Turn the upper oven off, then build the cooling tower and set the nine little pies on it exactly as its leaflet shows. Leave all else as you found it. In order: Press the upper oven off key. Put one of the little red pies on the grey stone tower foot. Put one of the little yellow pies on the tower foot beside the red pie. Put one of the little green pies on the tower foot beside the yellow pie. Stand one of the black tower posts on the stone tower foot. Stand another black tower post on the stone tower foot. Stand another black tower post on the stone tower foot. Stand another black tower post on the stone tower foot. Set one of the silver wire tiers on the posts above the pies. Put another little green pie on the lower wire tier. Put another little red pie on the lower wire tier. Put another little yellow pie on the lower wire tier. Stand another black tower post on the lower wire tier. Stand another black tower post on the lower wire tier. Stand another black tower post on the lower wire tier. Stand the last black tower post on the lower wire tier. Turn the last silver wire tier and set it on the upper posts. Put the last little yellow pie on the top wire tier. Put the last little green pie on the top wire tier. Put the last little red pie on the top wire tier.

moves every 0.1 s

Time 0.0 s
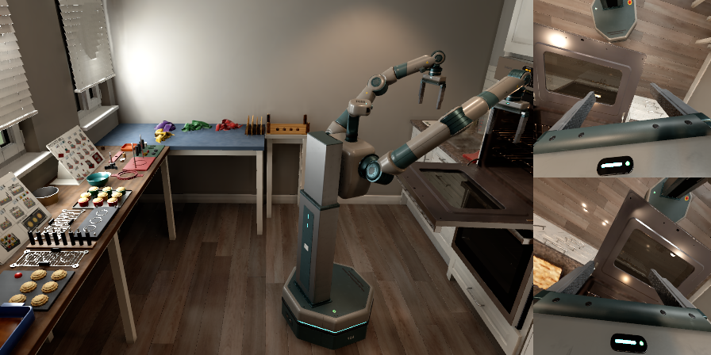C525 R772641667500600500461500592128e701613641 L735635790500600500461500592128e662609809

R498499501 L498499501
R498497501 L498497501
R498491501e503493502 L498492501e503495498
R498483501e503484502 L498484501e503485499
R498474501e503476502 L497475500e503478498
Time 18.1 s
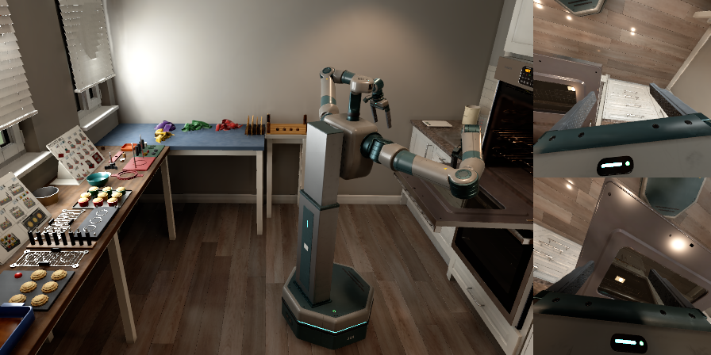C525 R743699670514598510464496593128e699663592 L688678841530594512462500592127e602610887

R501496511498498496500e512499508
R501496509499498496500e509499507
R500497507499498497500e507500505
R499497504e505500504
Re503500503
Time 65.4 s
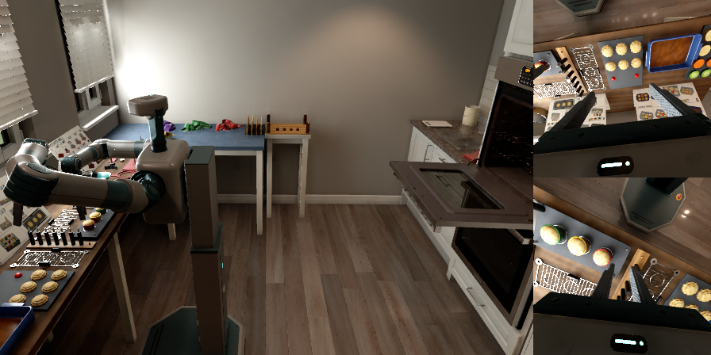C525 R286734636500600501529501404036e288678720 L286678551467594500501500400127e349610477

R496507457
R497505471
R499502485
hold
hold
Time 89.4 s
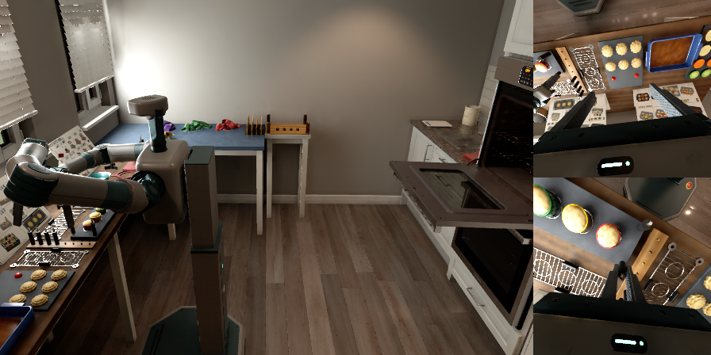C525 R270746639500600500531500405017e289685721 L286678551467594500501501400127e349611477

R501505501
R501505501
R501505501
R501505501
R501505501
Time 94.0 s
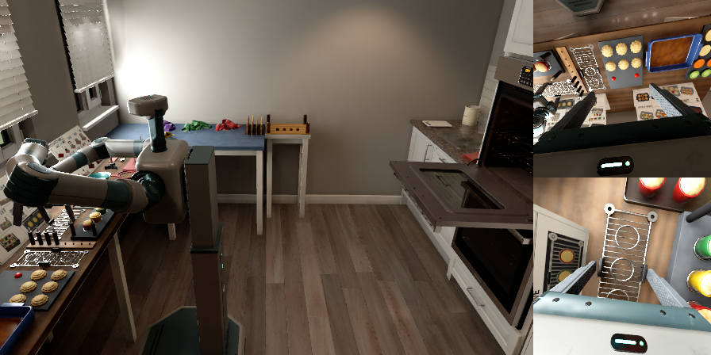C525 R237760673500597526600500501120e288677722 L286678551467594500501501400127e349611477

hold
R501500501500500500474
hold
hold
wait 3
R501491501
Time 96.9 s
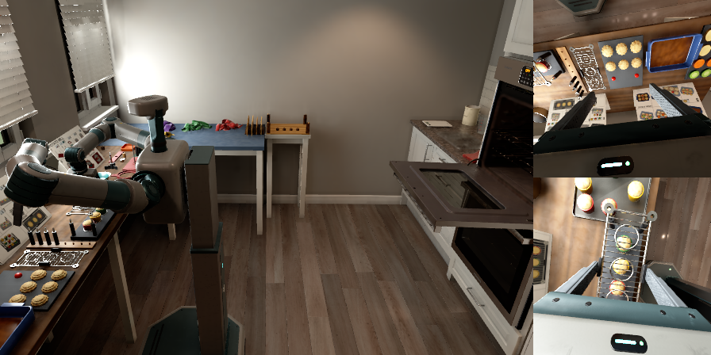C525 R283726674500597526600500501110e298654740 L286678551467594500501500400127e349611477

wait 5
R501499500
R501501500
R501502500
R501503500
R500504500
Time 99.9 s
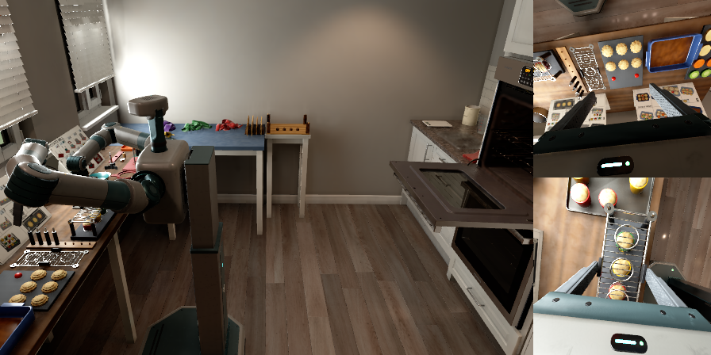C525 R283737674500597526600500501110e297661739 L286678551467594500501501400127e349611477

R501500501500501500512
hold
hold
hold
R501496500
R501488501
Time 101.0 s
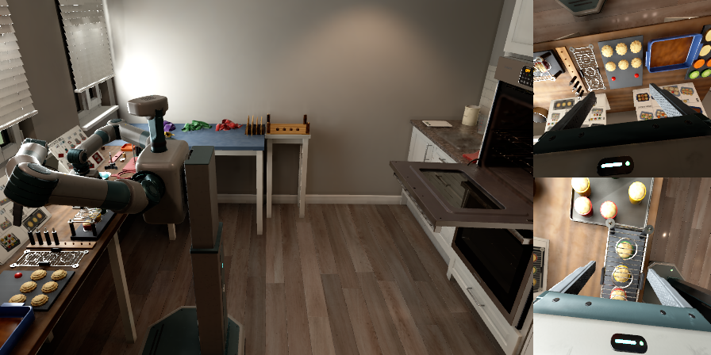C525 R281731682500597523600500500122e304658748 L286679551467594500501501400127e349611477

R488499565495500500500e549502550
R488503567495500500460e551504547
R488506568495500501460e552505543
R488508568495500501460
R488510568495500501485
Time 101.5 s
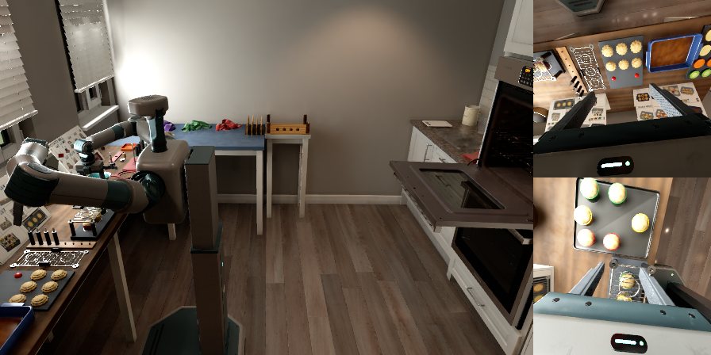C525 R275733709500599515600500500073e325660768 L286678551467594500501501400127e349611477

R488511567495500501500
R488513567495500501500
R488515566495500501500
R488517566495501501500
R489519564495501501500
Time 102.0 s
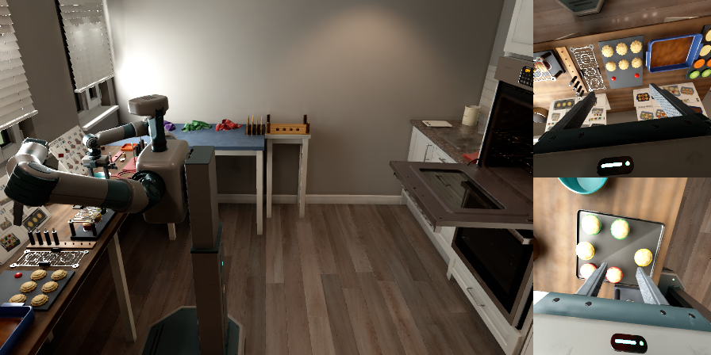C525 R269739737500600507600500500068e341664778 L286678551467594500501500400127e349611477

R490522561495500501500e517505508
R491523552496500501500
R493522538497500501500
R496518523
R499511511
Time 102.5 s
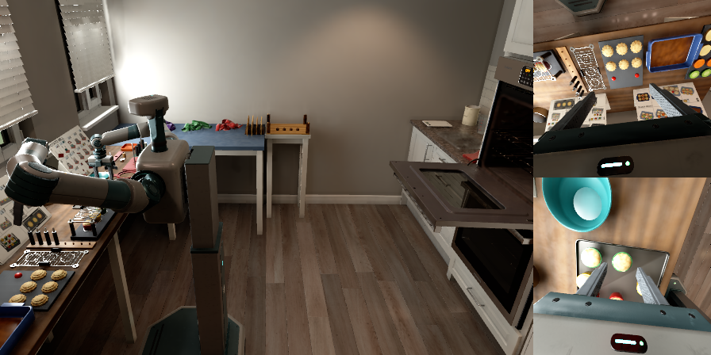C525 R265748756500600500600500500068e346666780 L286678551467594500501500400127e349611477

hold
R501500500500500500500
R501499499
hold
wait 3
R501498498
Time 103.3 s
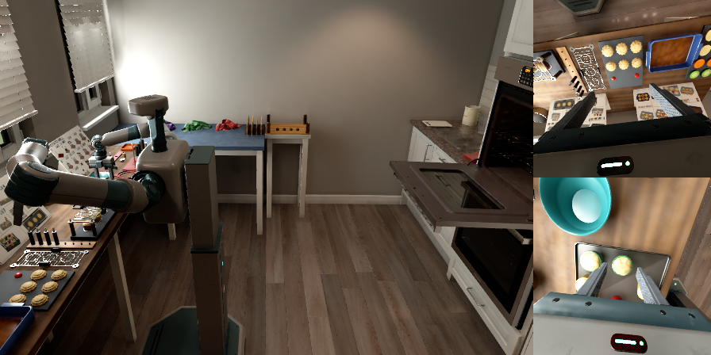C525 R265749758500600500600500500068e346667780 L286678551467594500501500400127e349611477

R501498497
hold
hold
hold
R501506499
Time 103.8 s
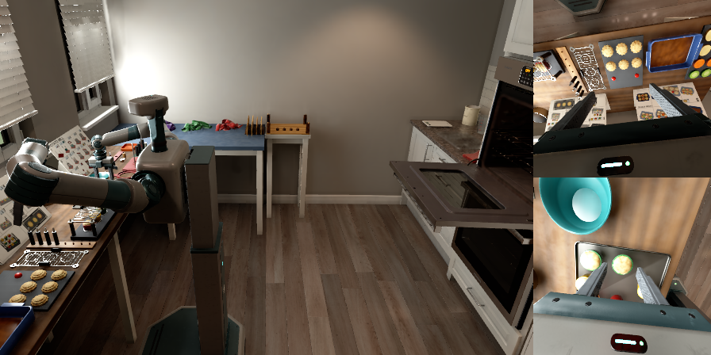C525 R265749757500600500600500500068e346667780 L286678551467594500501500400127e349611477

R501513499
R501521500
R501525500
R501524500
R501519499
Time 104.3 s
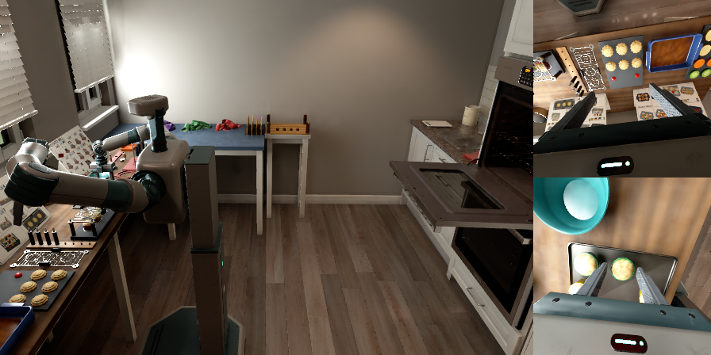C525 R265758757500600500600500500068e345669779 L286678551467594500501500400127e349611477

R501512499
hold
hold
R501499499500500500484
hold
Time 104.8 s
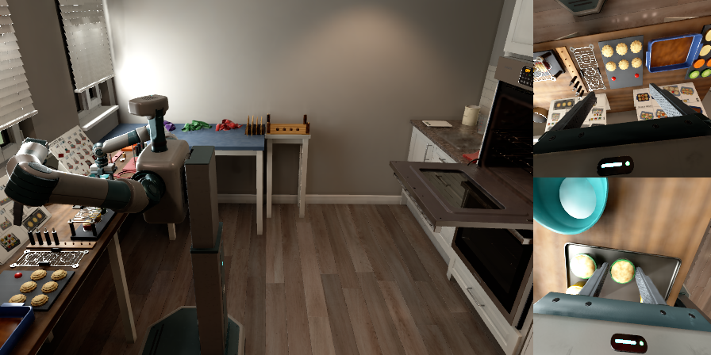C525 R265761757500600500600500500055e345670779 L286678551467594500501500400127e349611477

hold
hold
hold
R501499500500500501497
hold
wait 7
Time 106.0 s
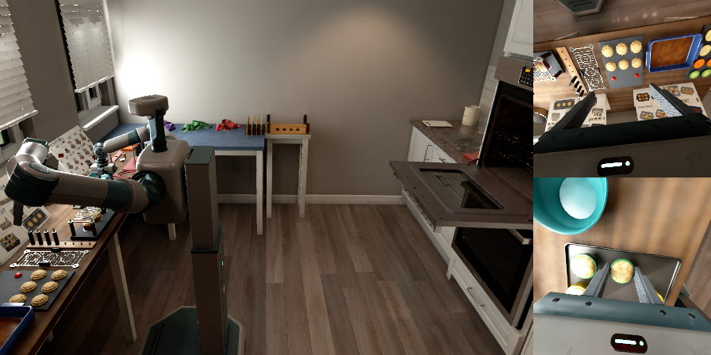C525 R265761757500600500600500500054e345670779 L286678551467594500501500400127e349611477

R501490500
R501479498
R501463492
R503451484e500485501
R506446473e498483500
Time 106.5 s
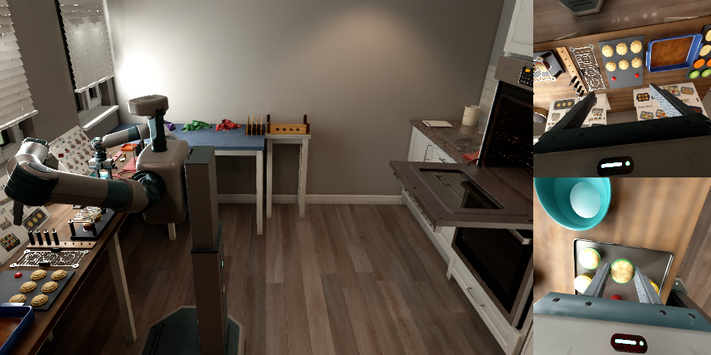C525 R266749754499600500600501500054e346668780 L286678552467594500501500400127e349611477

R508447461
R509454451
R510460444
R511467439
R512473436
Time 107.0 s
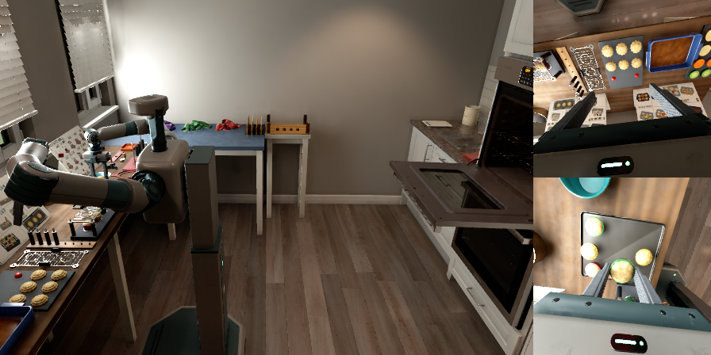C525 R269732733499600501600501500054e343662779 L286678551467594500501500400127e349611477

R512477433499499499500e470489485
R512481432
R512484432
R512487431
R513489431
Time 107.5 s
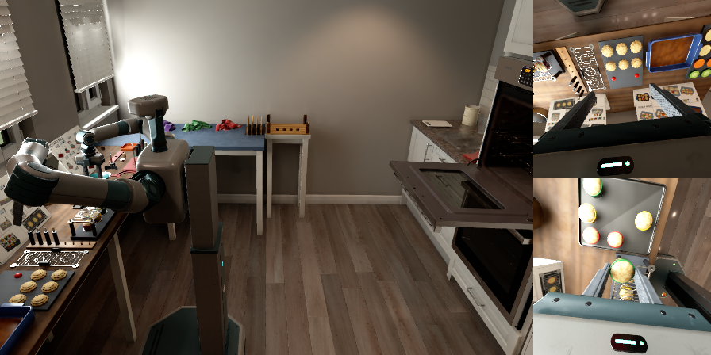C525 R274725706499600500600501500054e331659772 L286678551467594500501500400127e349611477

R513491431e458491471
R513492431
R512494431
R512495431
R512497431
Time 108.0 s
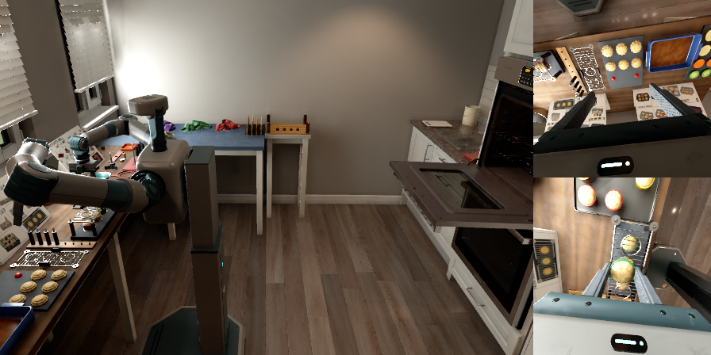C525 R279723677499600500600501500054e313656758 L286678551467594500501500400127e349610477

R513498434e457492451
R512499438e461494452
R510499450e469496458
R508500463e478499469
R505500478
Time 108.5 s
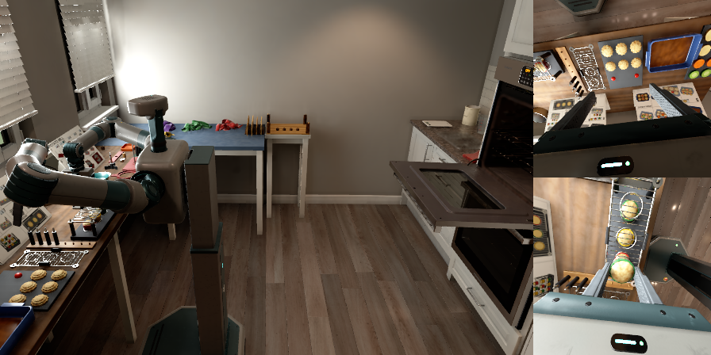C525 R283723655500600500600500500054e298653740 L286678551467594500501500400127e349611477

hold
R502499497
hold
hold
hold
R500508500
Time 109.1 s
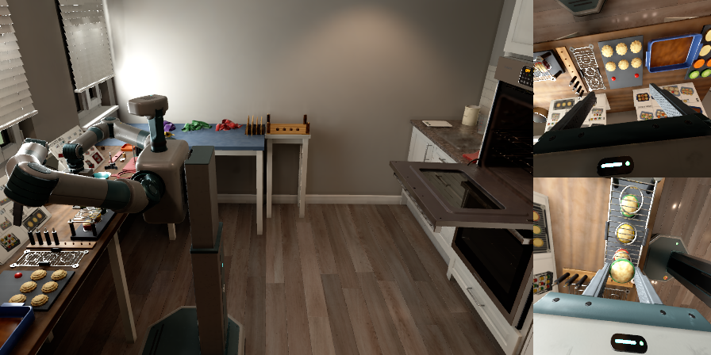C525 R283723654500600500600500500054e296653738 L286678551467594500501501400127e349611477

R500517499
R500525499
R500528499
R500527500
R501523500500500500510
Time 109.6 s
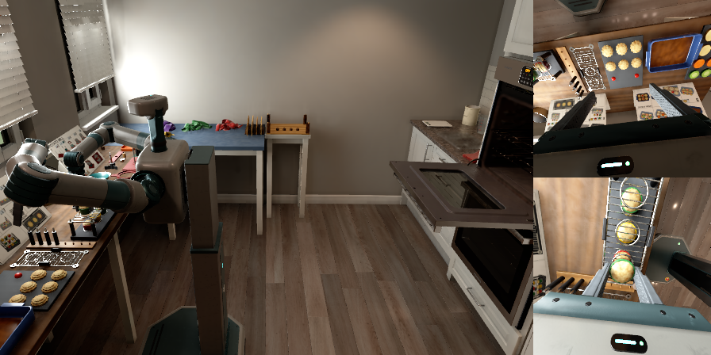C525 R283734653500600500600500500054e295659737 L286678551467594500501501400127e349611477

R501514500
hold
hold
hold
R501500501
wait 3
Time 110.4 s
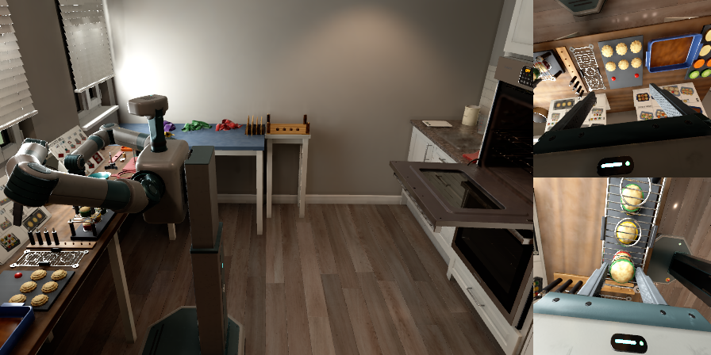C525 R283736653500600500600500500064e295662737 L286678551467594500501501400127e349611477

hold
hold
R501499501
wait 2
R502489501
R502479501
R500473504500501500500
R499473510500503500500
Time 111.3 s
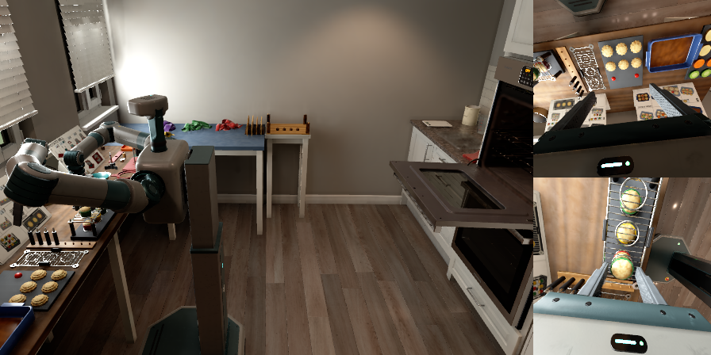C525 R283730654500600500600500500064e296659737 L286678551467594500501501400127e349611477

R495478525500506500500
R492482541500508500500e524488531
R488486556500511500500
R486489565500512500504
R485493569500513500500
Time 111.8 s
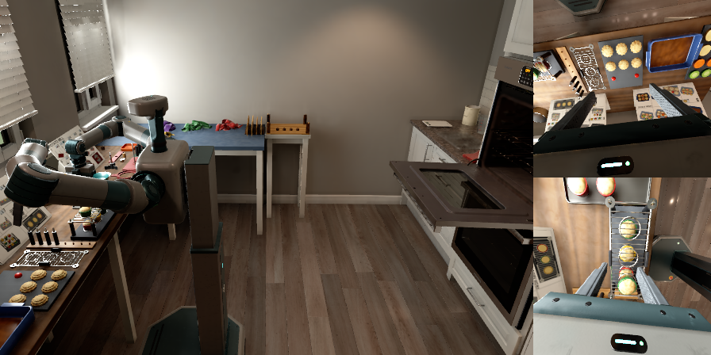C525 R278724673500600499599500486068e306655751 L286678551467594500501501400127e349611477

R484496571501513500500
R484500571501514500500
R484504571501514500500e539506533
R484510570501514500500e537506529
R485516569501513501500
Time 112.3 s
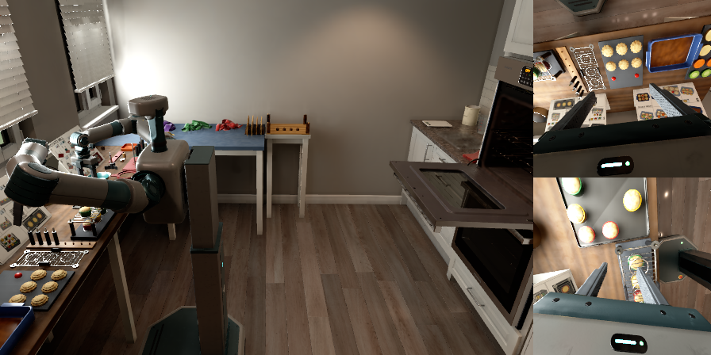C525 R270726702500600500594499467068e323657767 L286678551467594500501501400127e349611477

R486525564501513501500
R488533557501513501500
R490542544501512501500
R494548530501511500500
R497545516
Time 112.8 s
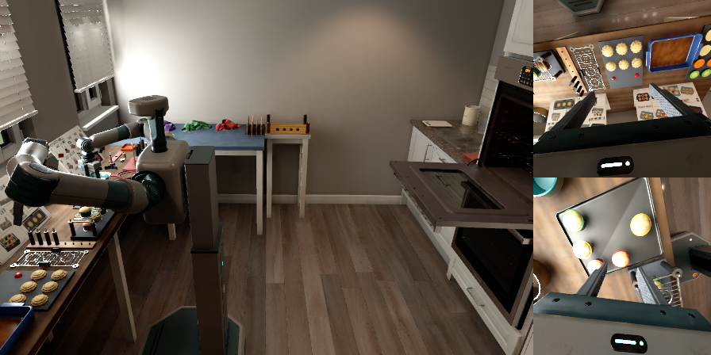C525 R265741721500600500587500452068e332664773 L286678551467594500501500400127e349611477

R499536507e498510499
R500522502
R501510500500501501500
hold
hold
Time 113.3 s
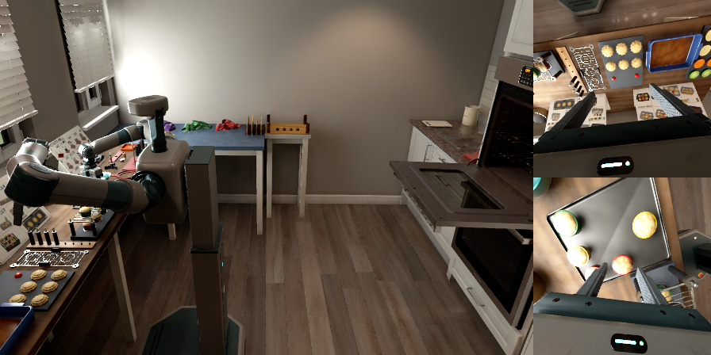C525 R265749723500600500586500450068e332667773 L286678551467594500501500400127e349611477

hold
hold
hold
R501499499
R501499498
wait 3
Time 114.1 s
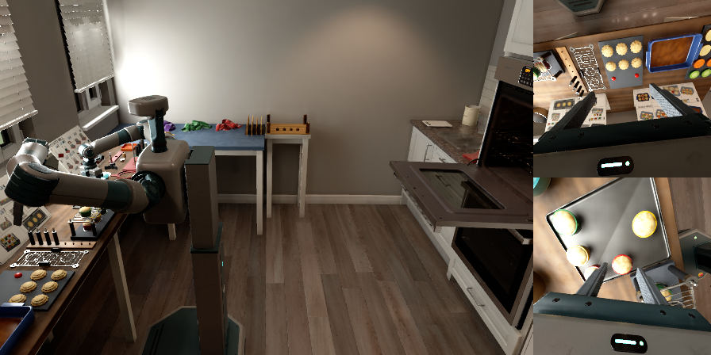C525 R265749722500600500586500449068e332667773 L286678551467594500501500400127e349611477

R501505500
R502513500500499500500
R502521500
R501526500
R501524500
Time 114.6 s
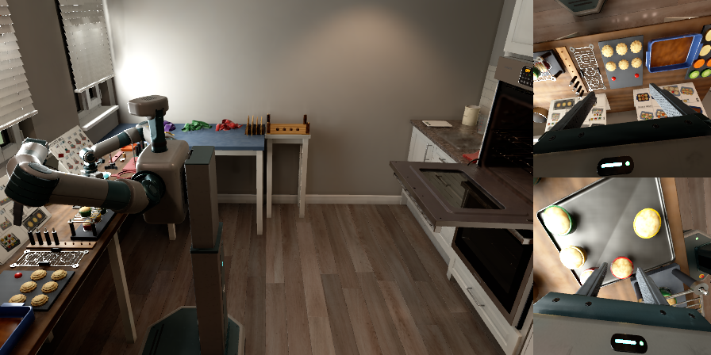C525 R265756722500600500587500450068e331669773 L286678551467594500501500400127e349611477

R501520500
R501512500
hold
hold
R501499500500500500484
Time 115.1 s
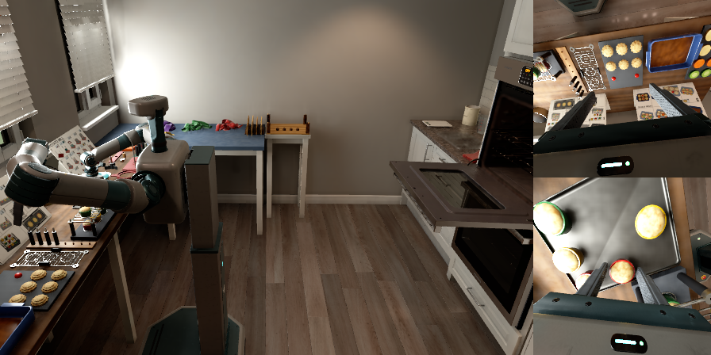C525 R265761722500600500587500450068e331671772 L286678551467594500501500400127e349611477

R501499500
hold
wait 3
R501491499
R501480499
R501465499
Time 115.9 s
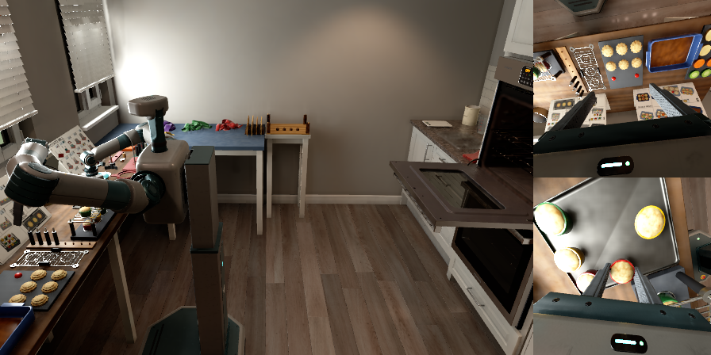C525 R265759722500600500587500450054e331671772 L285678551467594500501500400127e349611477

R502452499500501500500
R503443496500503500500e502478503
R504438491500505500500
R507439481500506500500
R510443472500507500500
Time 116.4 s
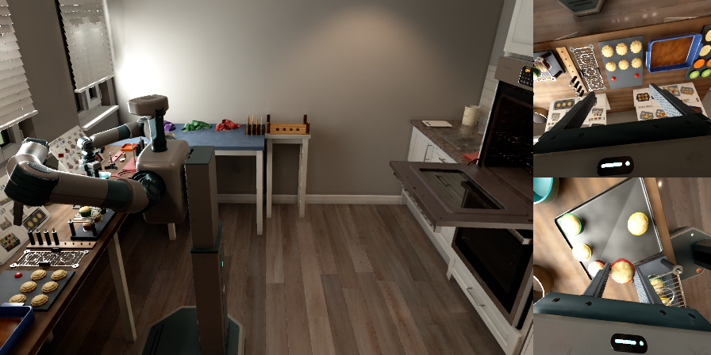C525 R266737720500600500584500446054e333663773 L286678551467594500501500400127e349611477

R514451461500507500500
R517460453500507499500
R520471446500507499500e474484482
R521481442500507499500e470485478
R522490439500507500500
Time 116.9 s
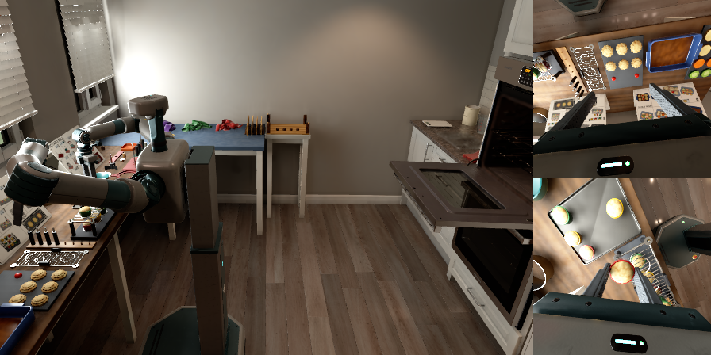C525 R273721701500600500578500438054e325656768 L286678551467594500501500400127e349611477

R523497439500507500500
R522502441500507500500
R521505446499506499500
R517506456499505499500
R512505468
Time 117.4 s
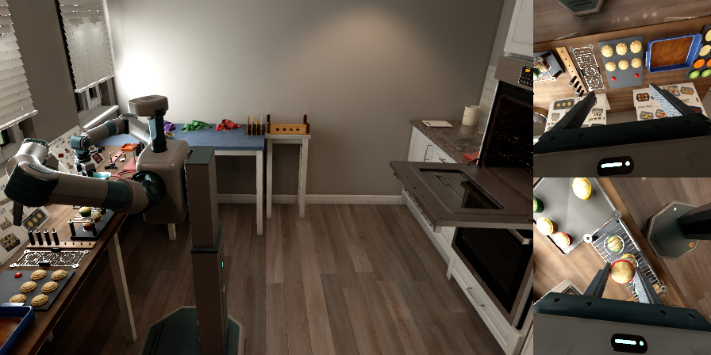C525 R281722678500600501572501431054e312654757 L286678551467594500501500400127e349611477

R508503481499502500500
hold
hold
hold
hold
hold
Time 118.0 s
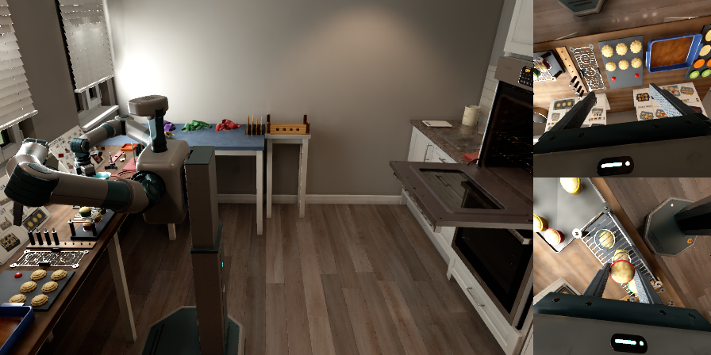C525 R283723673500600500571500429054e309655754 L286678551467594500501500400127e349611477

R500508500
R500517499
R500525499e496511496
R500528500
R500526500
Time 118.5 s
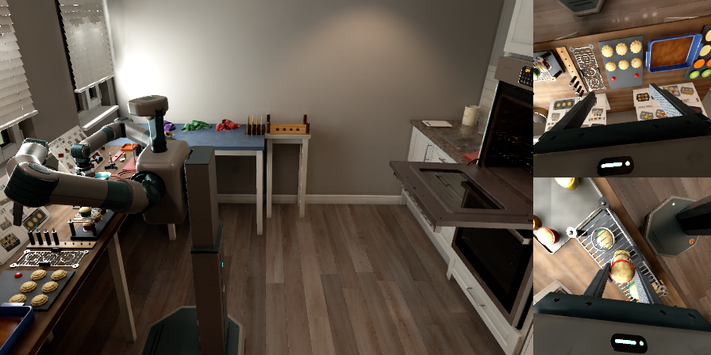C525 R282731673500600500571500430054e308658753 L286678551467594500501500400127e349611477

R501522500500500500510
R501514501
hold
R501502500
R501500500
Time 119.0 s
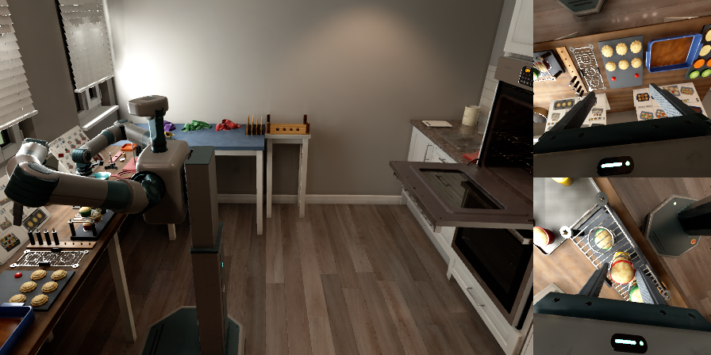C525 R282736673500600500571500430064e308661753 L286678551467594500501500400127e349611477

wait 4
R501499501
hold
hold
hold
R501489500
R501478501
R502471503
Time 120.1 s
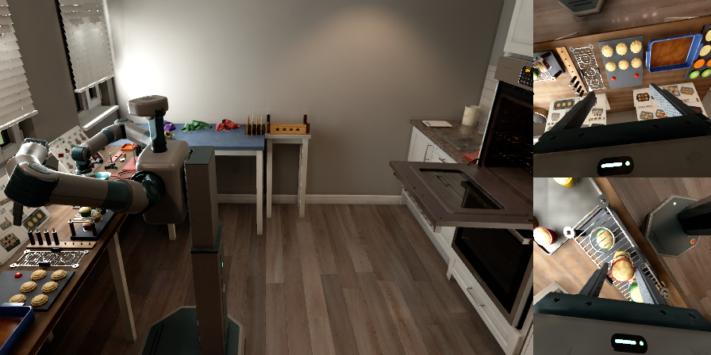C525 R282732673500600500571500429064e308660754 L286678551467594500501500400127e349611477

R503472509
R503477523
R504484540
R505492556e542499536
R506500566500500500504e551502540
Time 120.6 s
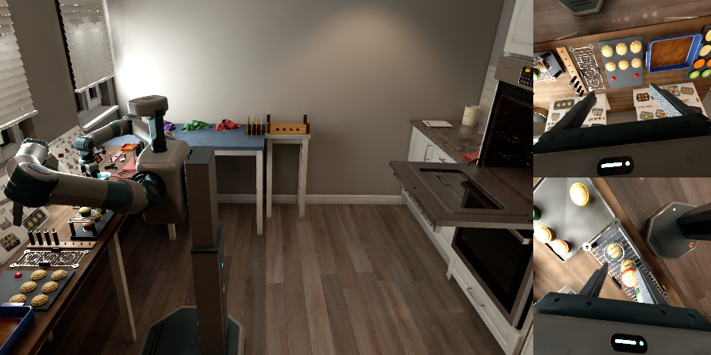C525 R283725687500600500571500430064e317656762 L286678551467594500501501400127e349611477

R506506571
R506511572
R505515571
R505519570
R505524569501501501500
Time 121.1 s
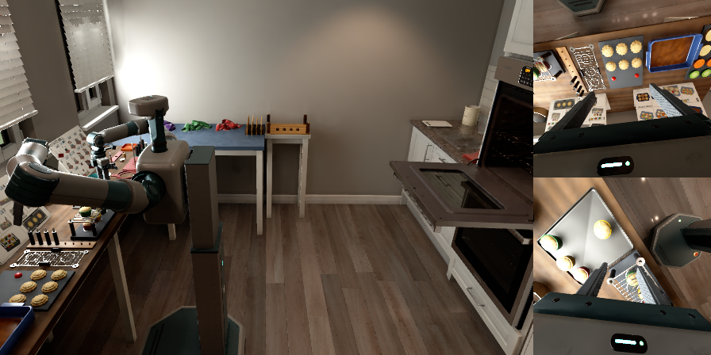C525 R285731716500600499571499430068e340661777 L286678551467594500501501400127e349611477

R506528567
R506534561
R505537553e530508510
R503536538e519505506
R502531523
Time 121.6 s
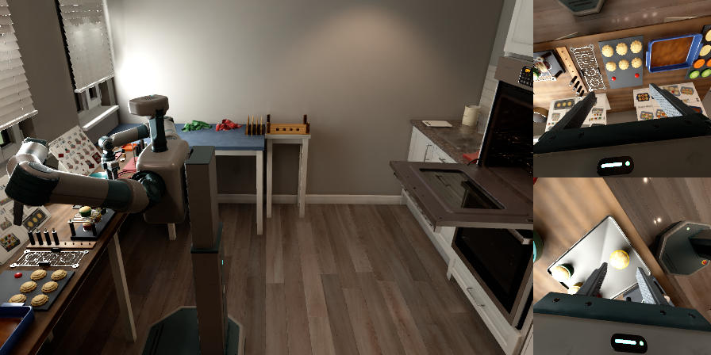C525 R286745738500600499571500429068e356665784 L286678551467594500501500400127e349611477

R502520511
hold
R501502501
hold
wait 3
R500499498
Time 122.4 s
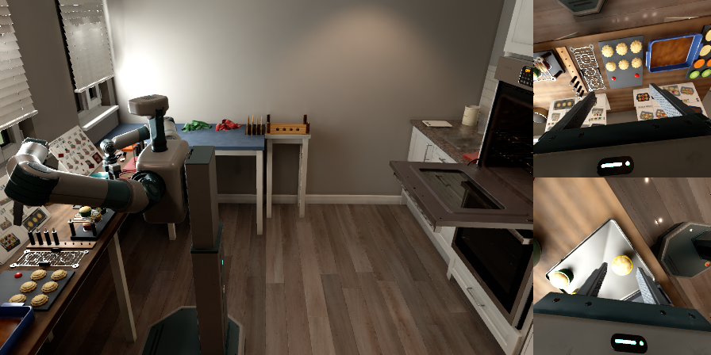C525 R286749740499600500570500429068e358666784 L286678551467594500501500400127e349611477

hold
hold
hold
R501510499
R501522499500499499500
